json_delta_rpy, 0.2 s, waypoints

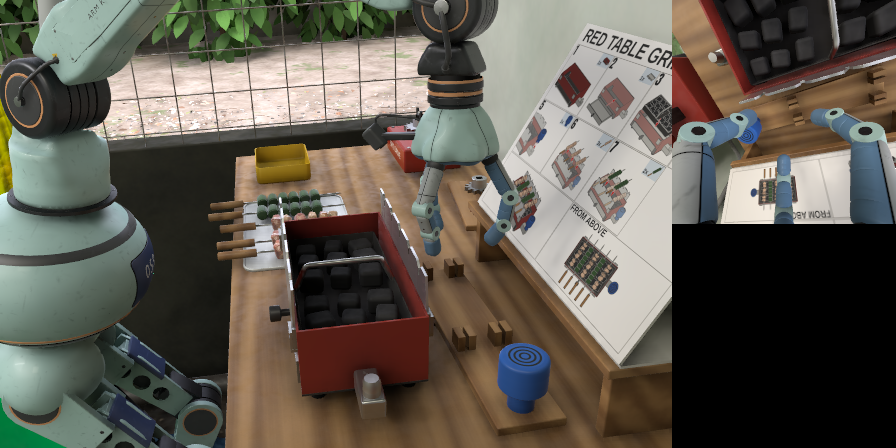R 487 -371 177, -1 -9 -100, 75 66 -7, 69, tips 0 -43 146, 37 21 146, -37 21 147. Base. Camera 279 -1024 507, 10 90 -42, 99 -13 -5

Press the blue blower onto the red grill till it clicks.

{"arm": {"position": {"x": 13.6, "y": -31.8, "z": -11.9}, "rotation": {"roll": -2.7, "pitch": 0.4, "yaw": 15.5}, "thumb": {"thumb_x": 0.0, "thumb_y": -0.1, "thumb_z": 0.0}, "index": {"index_x": 0.1, "index_y": 0.1, "index_z": -0.1}, "middle": {"middle_x": 0.0, "middle_y": 0.1, "middle_z": -0.1}}}
